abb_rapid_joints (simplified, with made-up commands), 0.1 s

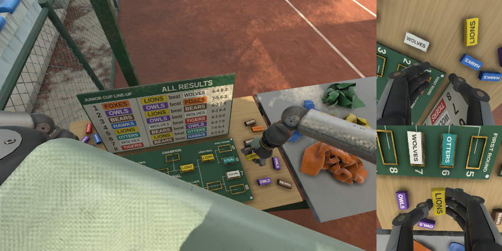R joints 69 37 -101 98 -68 -20 111, 452 -174 76, 0 1 -100, 79 61 1, 20, tips 0 -20 144, 23 18 146, 0 18 146, -23 18 146. L joints 61 101 -118 119 -35 -19 -31, 177 494 76, -1 0 -100, 61 79 -1, 37, tips 0 28 145, 23 -27 147, 0 -27 146, -23 -26 147. Torso joints 929. Base. Head 20 60. Camera 114 22 799, 46 17 -87, 34 -94 0
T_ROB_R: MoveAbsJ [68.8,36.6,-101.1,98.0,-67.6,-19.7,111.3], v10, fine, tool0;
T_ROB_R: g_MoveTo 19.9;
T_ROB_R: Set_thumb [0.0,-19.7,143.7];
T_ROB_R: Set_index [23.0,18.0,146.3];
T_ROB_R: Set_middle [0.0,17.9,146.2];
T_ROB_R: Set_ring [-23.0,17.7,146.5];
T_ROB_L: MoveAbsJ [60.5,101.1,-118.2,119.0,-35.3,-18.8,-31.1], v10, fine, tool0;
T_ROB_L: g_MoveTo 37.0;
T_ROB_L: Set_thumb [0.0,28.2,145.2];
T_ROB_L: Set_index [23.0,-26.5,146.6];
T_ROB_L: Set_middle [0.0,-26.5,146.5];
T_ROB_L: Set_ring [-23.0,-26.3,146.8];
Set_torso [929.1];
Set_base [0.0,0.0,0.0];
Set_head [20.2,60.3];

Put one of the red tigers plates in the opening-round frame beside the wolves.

T_ROB_R: MoveAbsJ [68.9,27.0,-100.7,92.7,-70.2,-19.4,119.3], v400, fine, tool0;
T_ROB_R: g_MoveTo 5.0;
T_ROB_R: Set_thumb [0.0,4.6,132.4];
T_ROB_R: Set_index [23.0,2.1,140.2];
T_ROB_R: Set_middle [0.0,3.0,141.1];
T_ROB_R: Set_ring [-23.0,2.7,140.6];
T_ROB_L: MoveAbsJ [62.7,102.0,-116.7,109.4,-37.1,-10.3,-19.8], v400, fine, tool0;
T_ROB_L: g_MoveTo 36.5;
T_ROB_L: Set_thumb [0.0,28.1,145.3];
T_ROB_L: Set_index [23.0,-26.5,146.5];
T_ROB_L: Set_middle [0.0,-26.1,146.4];
T_ROB_L: Set_ring [-23.0,-26.0,146.9];
Set_torso [930.0];
Set_base [0.0,-0.1,0.0];
Set_head [20.0,60.2];
